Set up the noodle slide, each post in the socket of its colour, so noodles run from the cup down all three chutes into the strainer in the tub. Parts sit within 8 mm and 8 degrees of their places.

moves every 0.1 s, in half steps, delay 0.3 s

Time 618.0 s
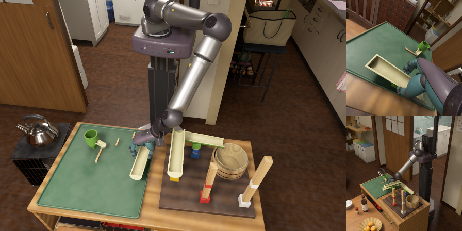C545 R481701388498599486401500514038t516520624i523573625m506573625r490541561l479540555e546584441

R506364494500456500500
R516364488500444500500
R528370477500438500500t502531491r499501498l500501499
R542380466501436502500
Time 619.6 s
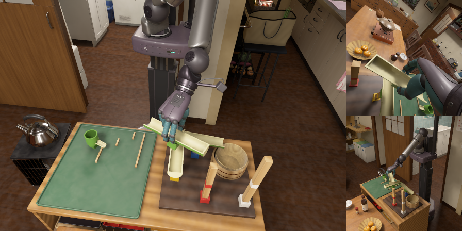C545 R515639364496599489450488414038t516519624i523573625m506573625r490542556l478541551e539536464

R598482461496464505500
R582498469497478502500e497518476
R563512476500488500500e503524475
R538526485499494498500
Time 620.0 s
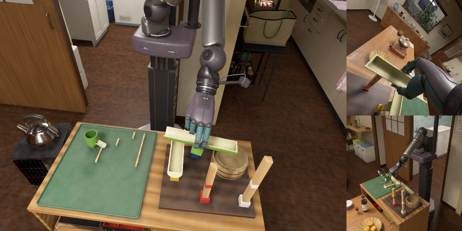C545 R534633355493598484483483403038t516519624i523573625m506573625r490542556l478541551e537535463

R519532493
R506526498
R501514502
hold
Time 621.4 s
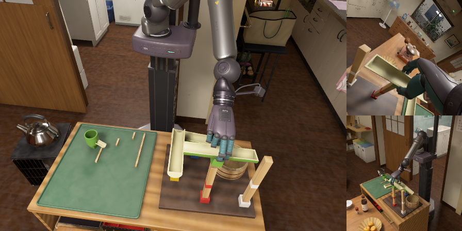C545 R546639350493598481493481402038t516519624i523573625m506573625r490542556l478541551e541542458

R491500496499500498500
R488498496501500497500
R486500493505500492500
R485500491512500485500
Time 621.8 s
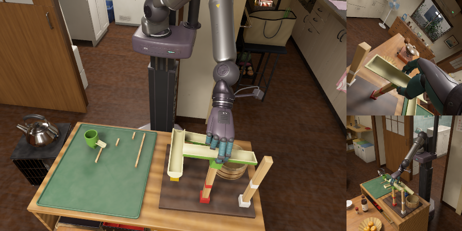C545 R546641349493598481493480402038t516519624i523573625m506573625r490542556l478541551e542543458

R484502489516500480500
R485500491520500475500
R486502493520500475500
R491504496518500479500
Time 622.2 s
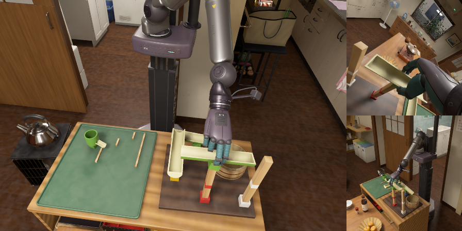C545 R544642348496598483493483402038t516519624i523573625m506573625r490542556l478541551e537542455

R494506499512498485500
R499510503t501530491i499483496m499483494r500501500l500500499
R500512504504500495500
R500514504501500497500
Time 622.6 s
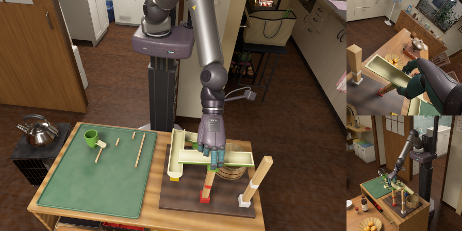C545 R542642346509599494491495401038t516519624i523573625m506573625r490542556l478541551e520539446

R499514503
R498512504
hold
R498502504
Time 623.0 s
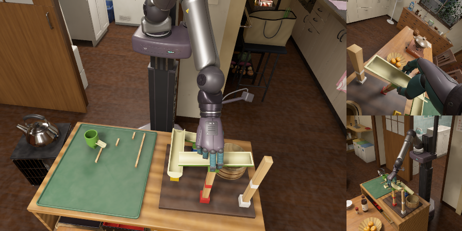C545 R543645347513599498491499400038t515519624i524573625m506573625r490543556l478541551e516540444

hold
hold
hold
Rt502523494i499488497m500487496
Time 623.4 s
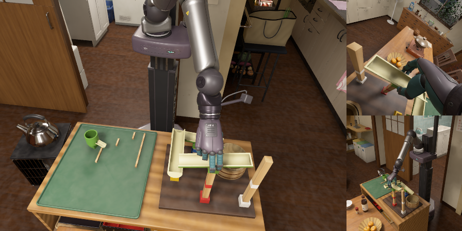C545 R543646347513599497491498400039t515519624i524572625m506573625r490543556l478541551e517541443

Rt501508499i500496499m500495499
Rt500499500i500501500m500501500
Rt500497500i500503500m500503500
Rt500496500i500505500m500505500
Rt500485500i500517500m500517500r500499502l500499503
Rt500487500i500514500m500514500r500498506
Rt500491500m500509500r500499504l501498506
Rt500498500l501499503
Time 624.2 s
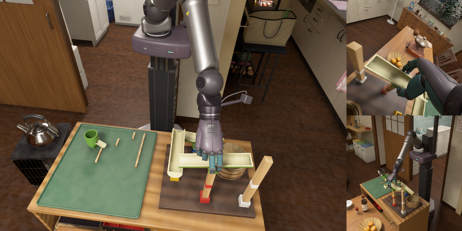C545 R543647347513599497491498400047t515515624i524577625m506577625r490543556l478541551e517541443

Rr500498504
Rl500500502
hold
Rr500500502
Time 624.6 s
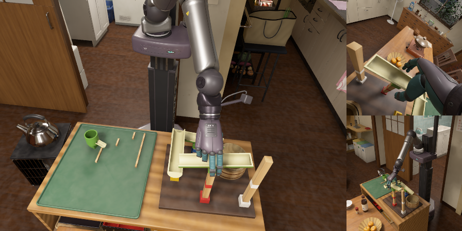C545 R543647347513599497491498400071t515504624i524589625m506589625r490541561l478539556e517541443

Rl501500502
R498494501r500501501
R497478502r500501501
R493460504500502500500l500500501
R479450511500504500500
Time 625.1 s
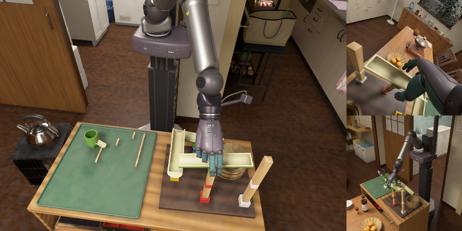C545 R543647347513599497491498400070t515504624i524589625m506589625r490539565l479539558e517541443

R462454522500508500500
R435472532500516500500
R412490544500526500500
R394506553502542499500
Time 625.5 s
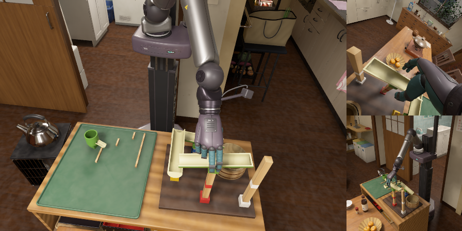C545 R541641347513599497490498401070t515504624i524589625m506589625r490540566l479539560e515538445

R383514558501556502500
R380522560501566502500
R383522558502572503500
R385526557502576503500e570524517
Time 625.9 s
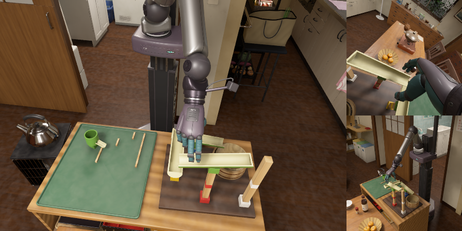C545 R527639354513599495473499404070t515504624i524589625m506589625r490540566l478539560e516532451

R385528557503578505500
R385532557503578505500
R387534558505578504500
R390536558505576504500
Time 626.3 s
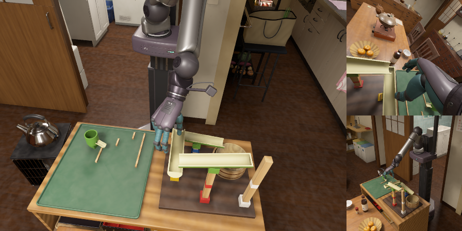C545 R507644363509599492437500422070t515504624i524589625m506589625r490540566l478539560e527533456

R390538558505576504500
R390540558505576504500
R390540558506576501500
R393542559506576501500
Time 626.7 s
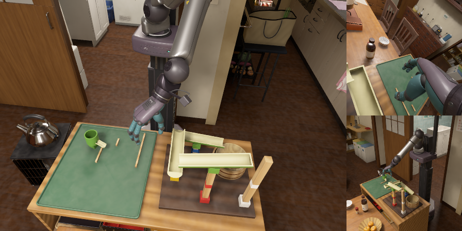C545 R489650373503600492410500457070t515504624i524589625m506589625r490540566l478539560e534540454

R394544561504576500500
R394546561504576500500
R394548561504576500500
R394550561503576498500
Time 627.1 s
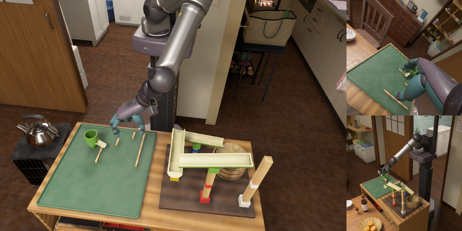C545 R470657382499600494400499500070t515504624i524589625m506589625r490540566l478539560e534548447

R397552561505576497500
R395554562504576495500
R394556565504572495500
R394560565502562496500
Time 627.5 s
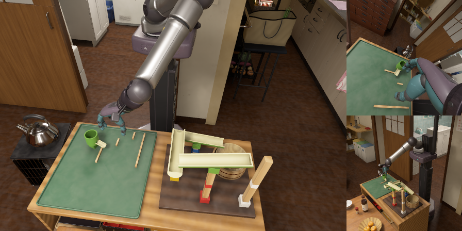C545 R453665392498600497410500543070t515504624i524589625m506589625r490540566l478539560e527556437

R396562564503550498500
R408560557502536499500
R424558549502524499500
R449554532
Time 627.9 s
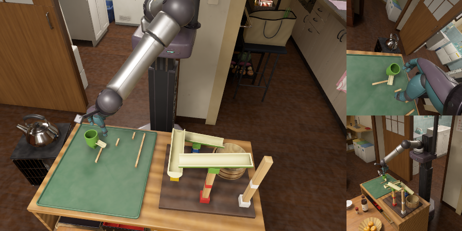C545 R436675402500600499433500575070t515504624i524589625m506589625r490540566l478539560e511566427

R470546519
R487530509
hold
R498504504
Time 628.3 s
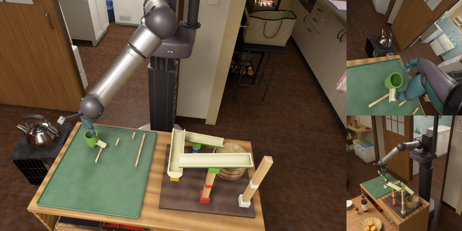C545 R424685409500600501444500583070t515504624i524589625m506589625r490540566l478539560e499574423

R499500503
R499500503
hold
R498506501498500501500
R497520502497502499500
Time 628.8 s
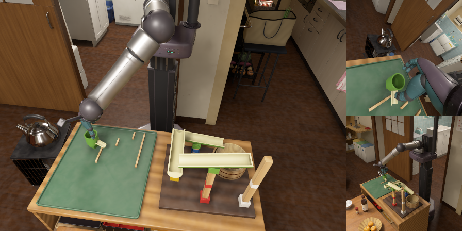C545 R423688410500600501444500583070t515504624i524589625m506589625r490540566l478539560e497577422

R496532505
R496540505497502499500
R498538504
R499532503
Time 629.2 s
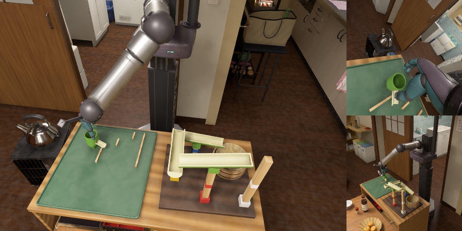C545 R422689410500600500445500583070t515504624i524589625m506589625r490540566l478539560e497578422

R499522503
hold
hold
hold
